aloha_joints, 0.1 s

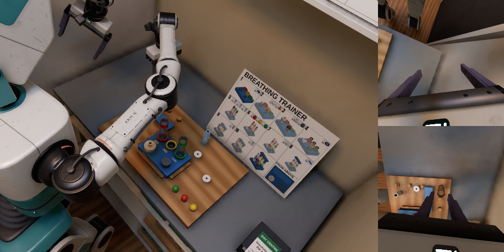R joints 99 4 -95 42 -81 93 -35, 606 -76 164, 0 0 -100, 96 -29 0, 44. L joints 139 8 -137 82 -48 95 -116, 455 194 271, -12 44 -89, -30 84 45, 128. Torso joints 333. Base. Camera -121 -554 993, 57 25 -78, 55 -82 14
[2.419, 0.139, -2.395, 1.436, -0.829, 1.660, -2.029, 1.00, 1.719, 0.075, -1.657, 0.738, -1.415, 1.629, -0.611, 0.34, 0.333, 0.000, 0.000, 0.000]

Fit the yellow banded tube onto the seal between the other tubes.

[2.418, 0.139, -2.395, 1.436, -0.829, 1.660, -2.029, 1.00, 1.695, 0.079, -1.664, 0.744, -1.424, 1.605, -0.610, 0.34, 0.333, 0.000, 0.000, 0.000]
